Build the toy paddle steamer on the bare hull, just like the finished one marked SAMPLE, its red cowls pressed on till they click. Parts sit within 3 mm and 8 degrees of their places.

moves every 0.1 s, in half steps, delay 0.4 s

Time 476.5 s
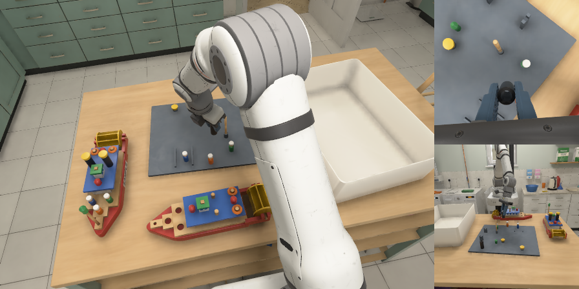C553 R491663391520595523573501432021e510546316

R503486378497536500500
R503490378498538501500
R503496378498536501500
R502512387499530498500
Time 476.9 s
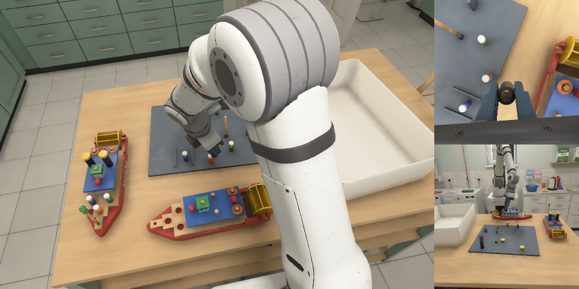C553 R492660366525595517554501416021e511537302

R502526402499524498500
R500538440497516500500
R498540473
R499528496
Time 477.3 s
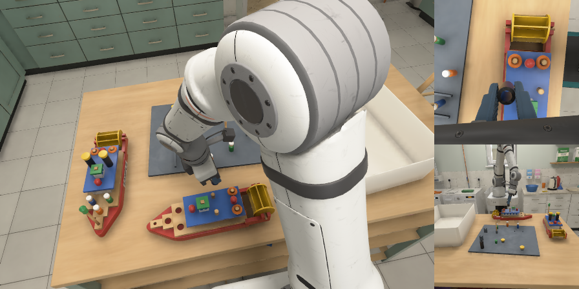C553 R492658344528596511533501406021e514531289

R499512498
hold
hold
hold
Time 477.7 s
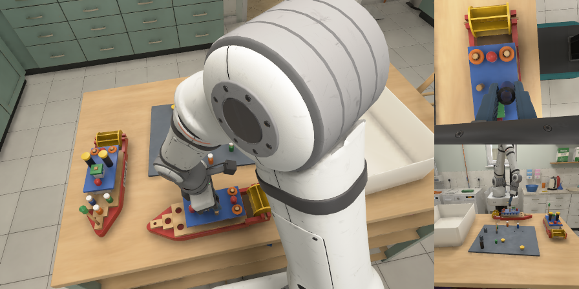C553 R493664328529595506519500402021e511532288

R501504502
R501508502
R500510500
R500510500
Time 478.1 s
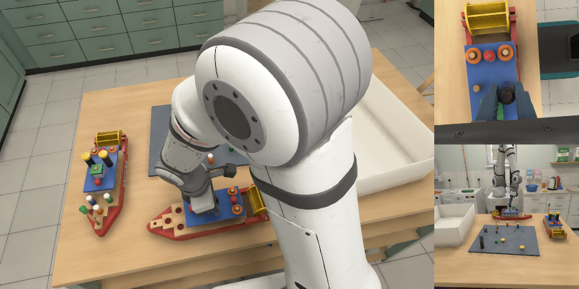C553 R493667327529595505519500402021e510532288

R502510499
R500510500
R500510500
R500510500
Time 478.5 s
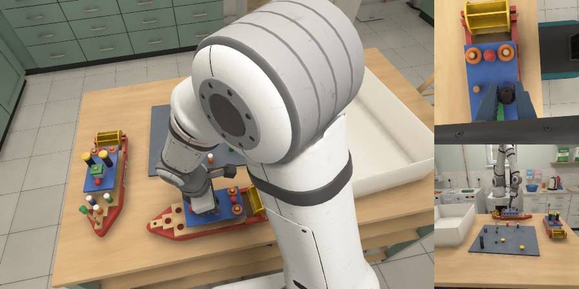C553 R493668328529595505519500402021e509533289

R500510500
R500510500
R500510500
R500508500
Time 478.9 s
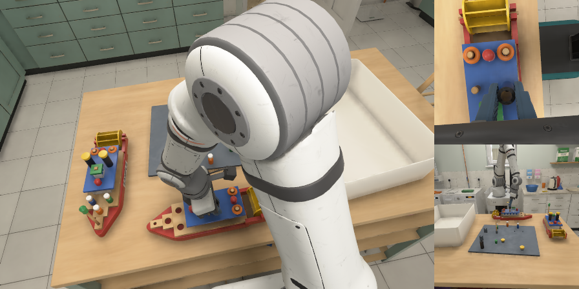C553 R493670327529595505519500402021e508534291

R500504500
hold
hold
R500500500500500500510
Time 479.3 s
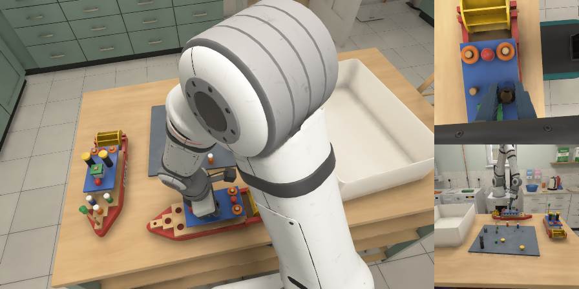C553 R493672327529595505519500402021e506535292

hold
hold
hold
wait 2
R500488500
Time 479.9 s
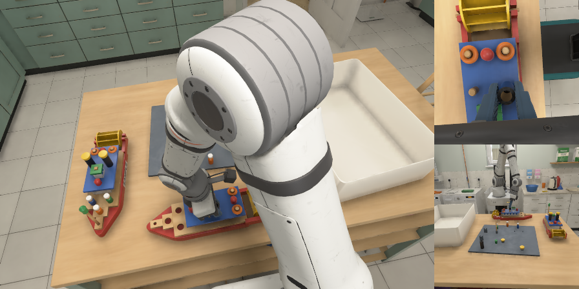C553 R493673327529595505519500402021e506535293

R500468500
R500440500
R500414500
R503418523500496500505
R509450565500490500500
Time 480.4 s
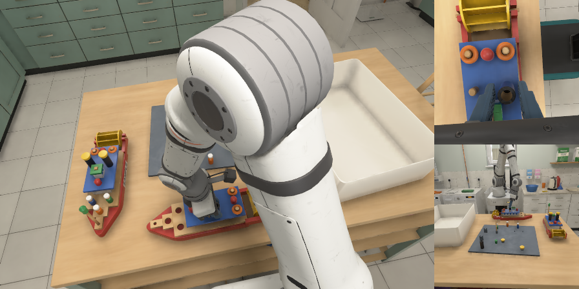C553 R493672328529595505519500402031e506535292

R514484602498484501500
R514504618498478501500
R514510618500472503500
R515512615501470502500
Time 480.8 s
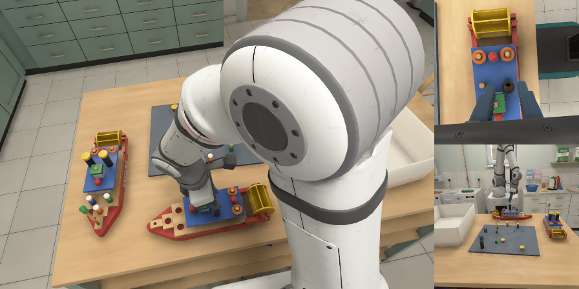C553 R493657329529596506520500402031e515529283

R514514618501470502500
R514514618500470503500
R514514618500470503500
R514514618500470503500
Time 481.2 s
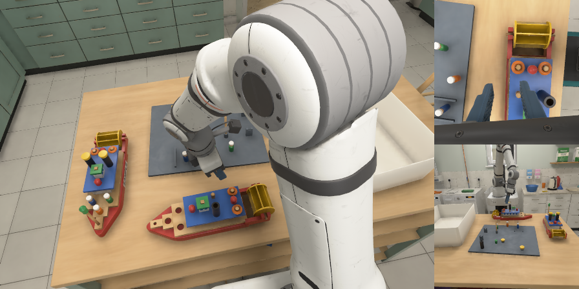C553 R496656351526596509534499406036e516532293

R513514619500470503500
R514514618500470503500
R513514616500472503500
R513514616500472503500
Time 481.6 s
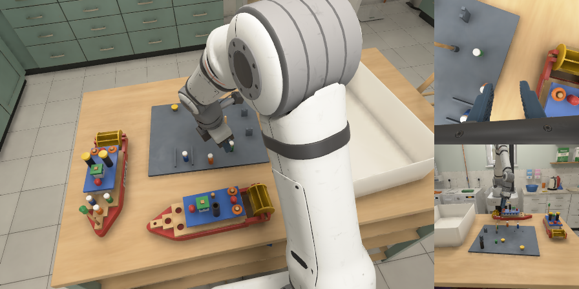C553 R499659374522597513553499415036e515538306

R513514616501470502500
R513514616501470502500
R513514616498470501500
R514514618498470501500
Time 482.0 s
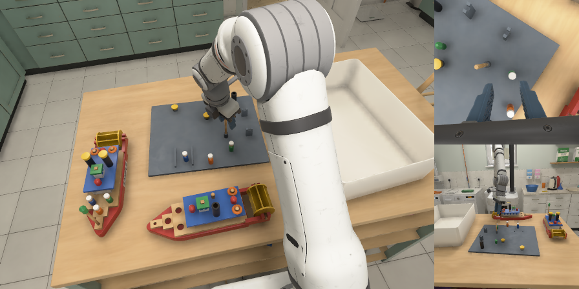C553 R502661395518597516567499426036e516547320

R515518615498470501500
R513522614500470503500
R513532606500474503500
R511544598500478500500
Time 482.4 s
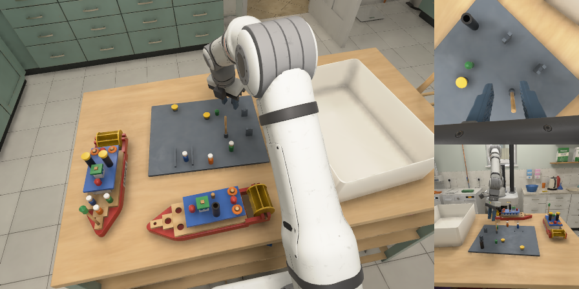C553 R505663419513597518581500441036e518560334

R507552572500484500500
R503552539
R501538514
hold
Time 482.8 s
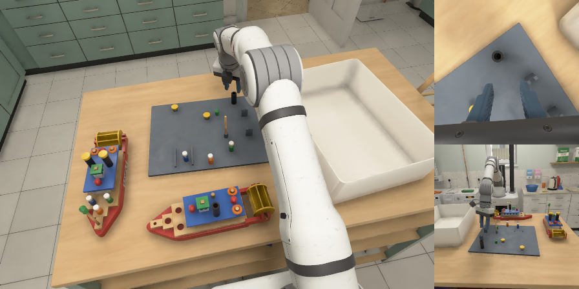C553 R508668445508598518592500461036e521580348

R500504500
hold
hold
R499514498
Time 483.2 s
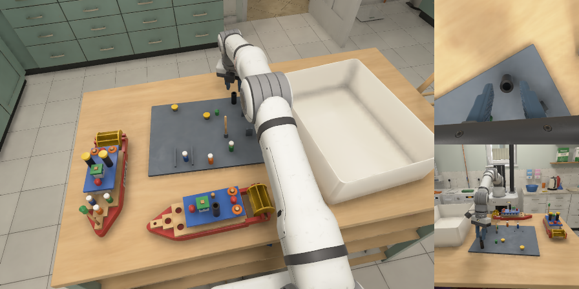C553 R510678455506598518595500468036e521599355

R499530498
R499542498
R500540500
R500534500
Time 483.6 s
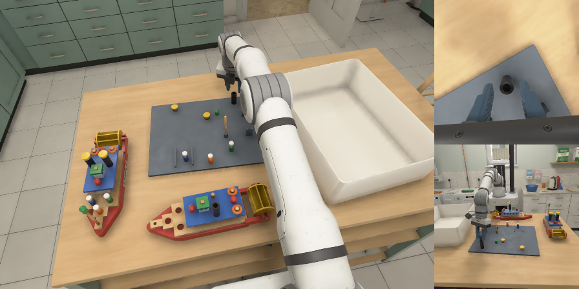C553 R510678455506598519595500468036e521599355

R500522500
R500512500
hold
hold
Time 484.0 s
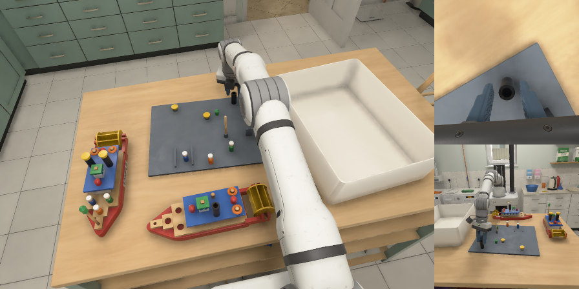C553 R509686455506598519595500468036e521602356

hold
R500498497500500500464
hold
hold
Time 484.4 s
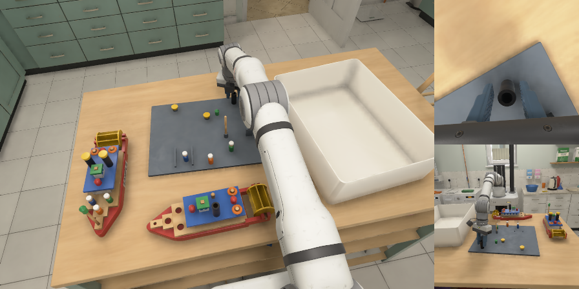C553 R509689455506598519595500468036e521605356

hold
hold
R500500500
R500490500
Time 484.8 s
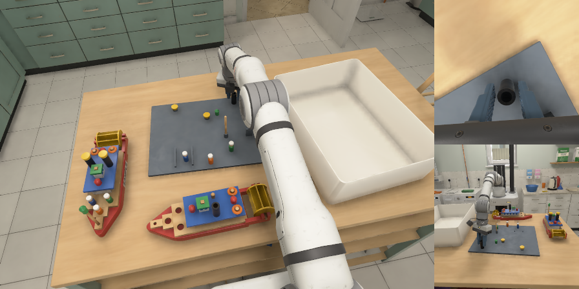C553 R509689455506598519595500468027e521604356

R500472497
R498446488
R496424473
R493414451
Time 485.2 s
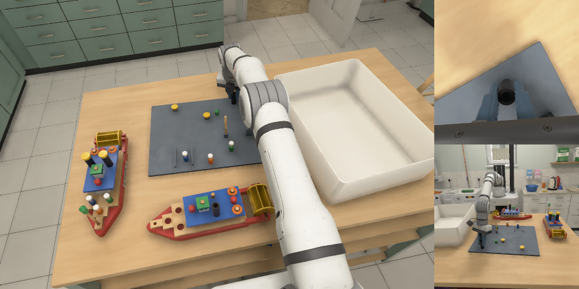C553 R509689455506598519595500468020e521604356

R488416429
R486428411
R484440399
R482452393
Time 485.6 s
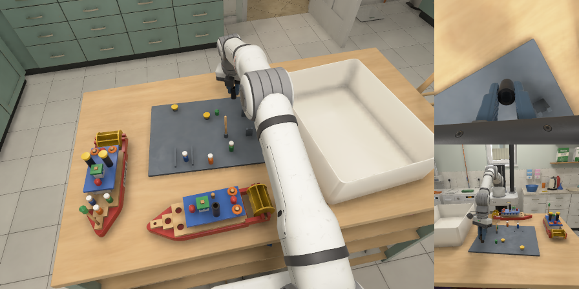C553 R509677451506598519595500468020e521595354

R482460390
R481466389
R482472387
R481478386
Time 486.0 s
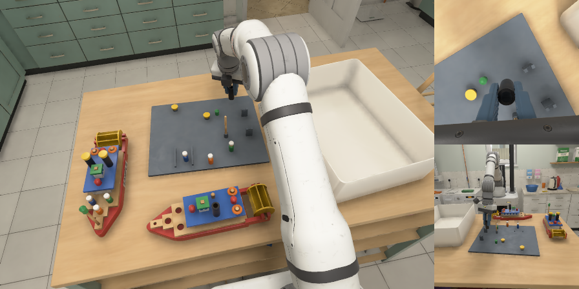C553 R506663433506598520595500468020e520569341

R481482386
R480484384
R480486384
R481488386
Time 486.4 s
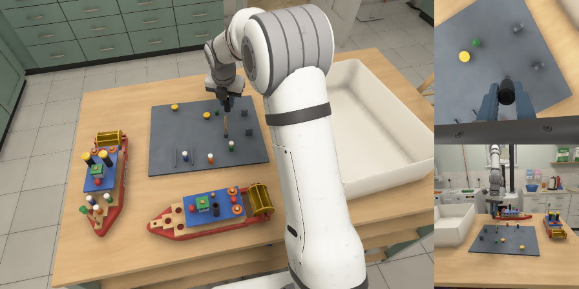C553 R502657410506598520595500468020e520551326

R481490386
R480494384
R481498383
R481506383
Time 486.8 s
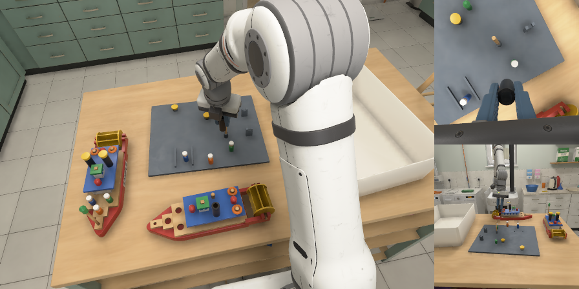C553 R498654386506598520595500468020e519539310

R481514386
R482530396
R484548412
R489556439
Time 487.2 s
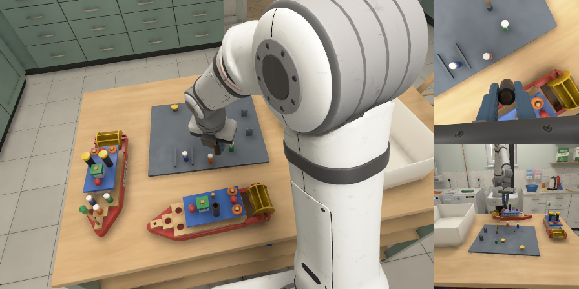C553 R494653363506598520595500468020e520532294

R494552471
R498538491
hold
hold
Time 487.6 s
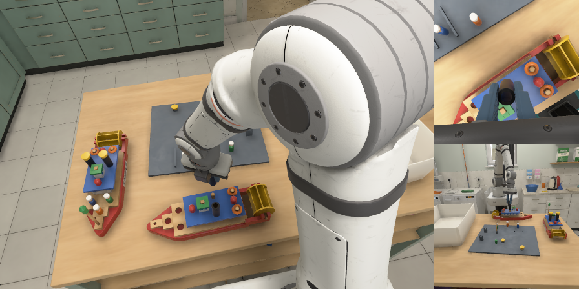C553 R490660343507598519595500468020e519529286

R502498499
hold
R500502500
R500506500
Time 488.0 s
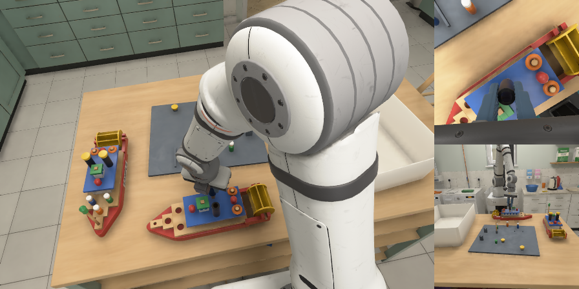C553 R489667341506598519595500468020e515531290

R500510500
R500512500
R502510499
R502508499
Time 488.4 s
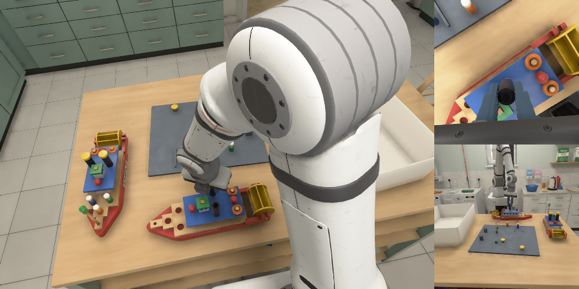C553 R490667341506598519595500468020e515531290

R500508500
R500510500
R500510500
R500510500
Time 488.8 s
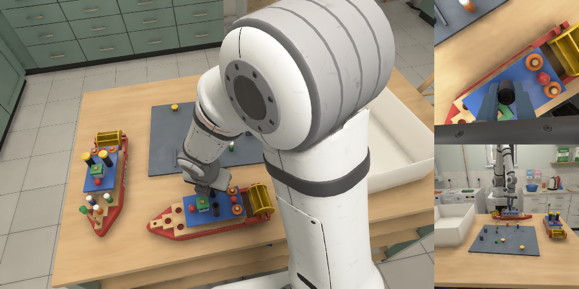C553 R490669340506598519595500468020e514532291

R500510500
R500510500
R500508500
hold
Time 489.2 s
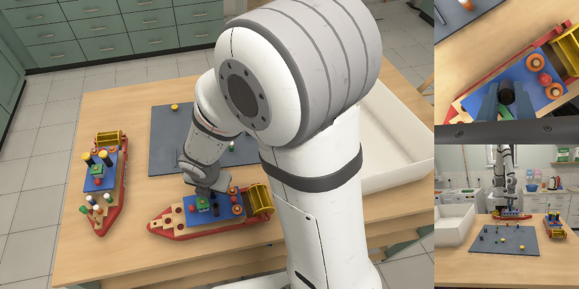C553 R490671340506598519595500468020e513533293

hold
hold
R500500500500500500511
hold
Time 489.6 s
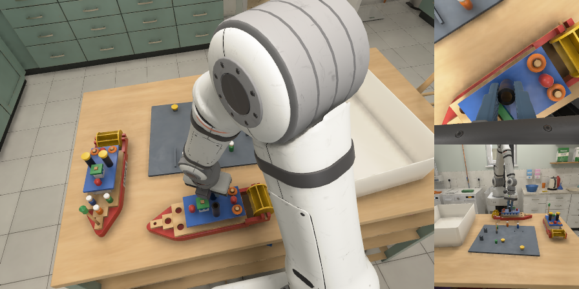C553 R490673341506598519595500468020e512534294

hold
hold
R500488500
R500466500
R500438500
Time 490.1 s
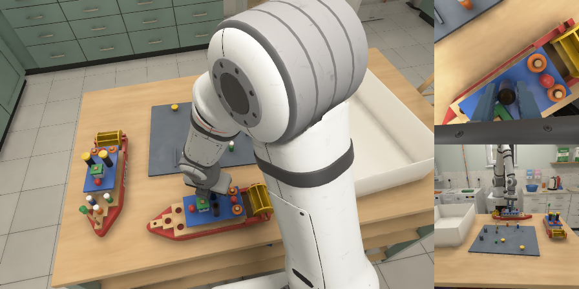C553 R490673341506598519595500468031e512534295

R500412500
R498422525500498500510
R494462568497496500500
R490506604494494499500
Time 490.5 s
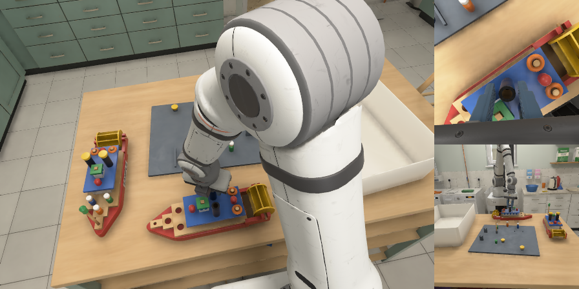C553 R490669341506598519595500468031e513532292

R487530617493492501500
R489534613494490502500
R492534610494490502500
R489534613494490502500
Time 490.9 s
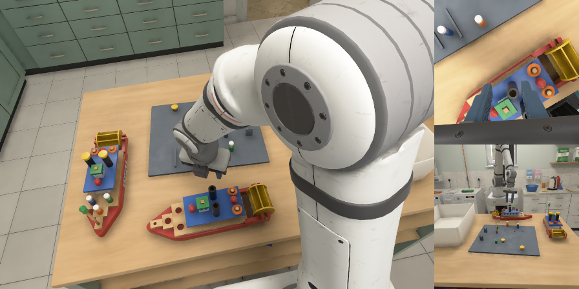C553 R489656346506598519595500469040e520529286

R489534613494490502500
R489534613494490502500
R491534611494490502500
R491534611493490501500
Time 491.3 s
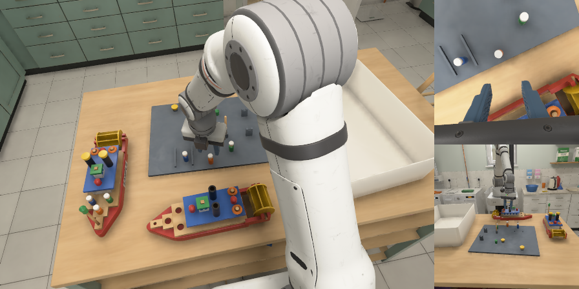C553 R487663372504599513597500476041e514538305

R491534611493490501500
R491534611494490502500
R491534611494490502500
R489534610494490502500
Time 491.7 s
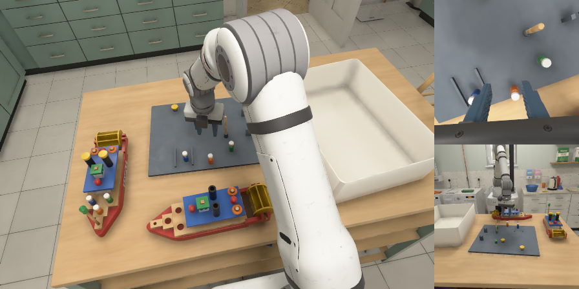C553 R485670395501600508599500483041e511551323

R490532607496492501500
R492532584497494500500
R495534553
R496528524
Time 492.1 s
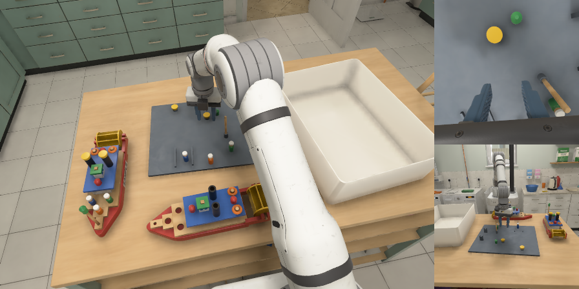C553 R483677418500600502600500490041e510570339

R499514508
hold
hold
hold
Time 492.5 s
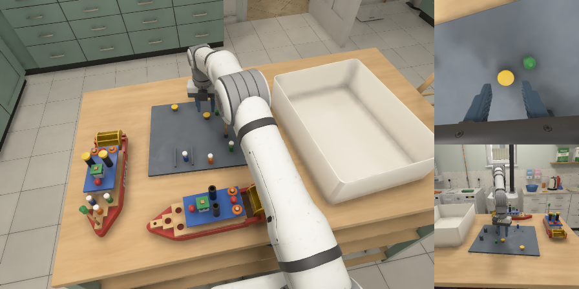C553 R482684433500600499600500494041e509593350

R499516498
R499532498
R500538500
R500526500
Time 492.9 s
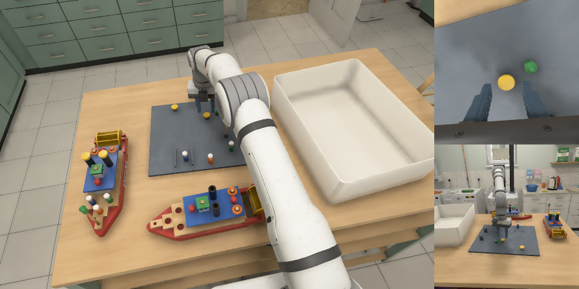C553 R482685434500600500600500494041e509595351

R502514499
hold
hold
R500498500500500500472
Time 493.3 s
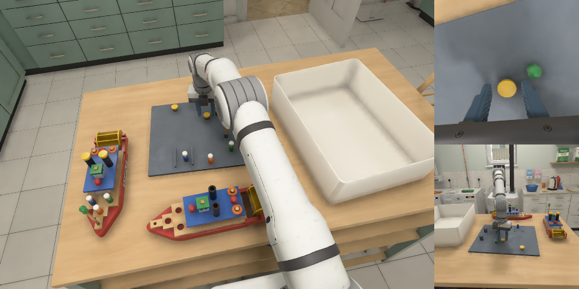C553 R482691434500600500600500494041e508598352

hold
hold
hold
hold
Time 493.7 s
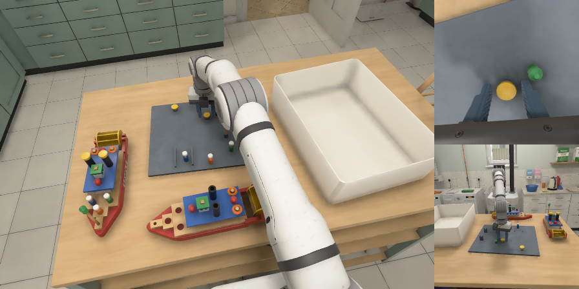C553 R482692434500600500600500494041e508599352

hold
R500498500
R500482500
R501464494
R502446475
R506440448500498500500
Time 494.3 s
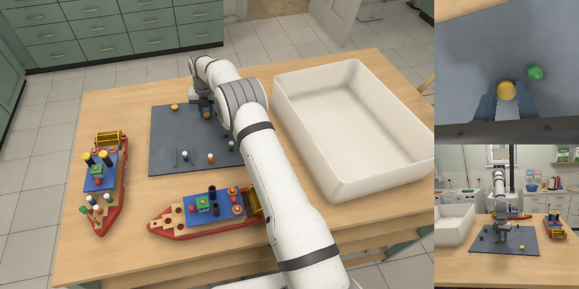C553 R482692434500600500600500494025e508599352

R509444420500496500500
R511458400500494500500
R512468392500492500500
R511470390497490500500
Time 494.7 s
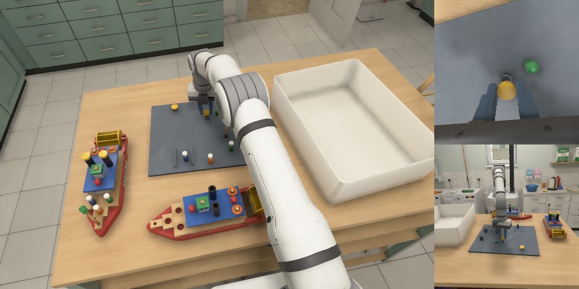C553 R482686432500600500600500494025e509593350

R511470390497492500500
R511470390499492498500
R512470389499492498500
R511470390497492500500
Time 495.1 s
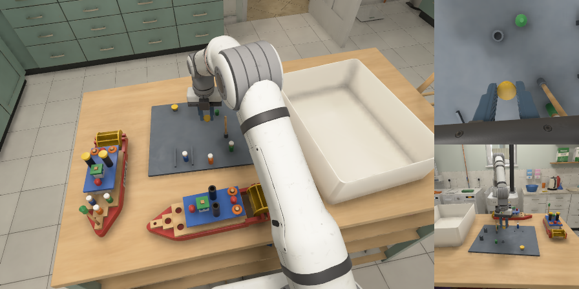C553 R484677414500600501600500498025e510569339

R511472390498492501500
R511472390500492500500
R511470390499490498500
R512470392499492498500
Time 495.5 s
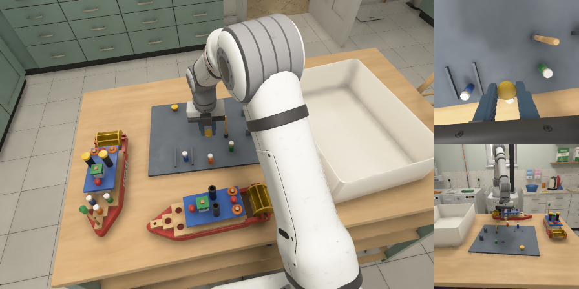C553 R486672394500600501600500503025e512552325

R510472393497492500500
R512472392498492501500
R511470390498490501500
R511474390499492498500
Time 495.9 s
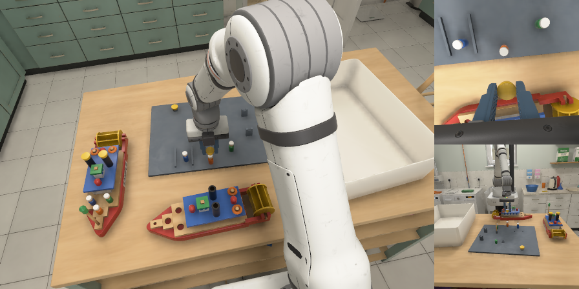C553 R488666371500600501600500509025e515540309

R508484397499494498500
R509498410
R506514441498496501500
R503526472
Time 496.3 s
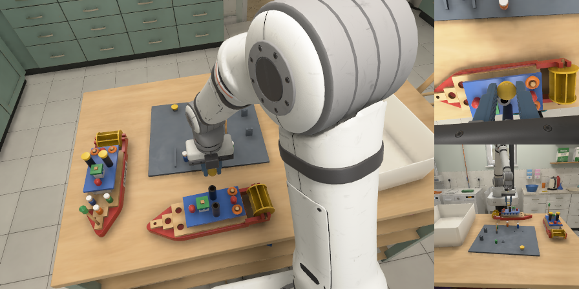C553 R490659346500600501599500516025e520531292

R501522494
R500510500
hold
hold
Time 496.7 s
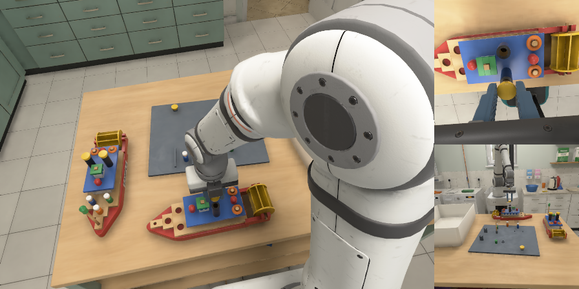C553 R492659328500600501598500519025e524527280

hold
R500504500
R500508500
R500512500
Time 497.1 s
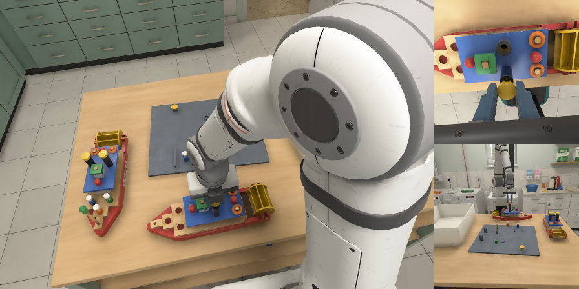C553 R492661327500600500598500520025e522528282

R501510502
R500510500
R500510500
R500510500
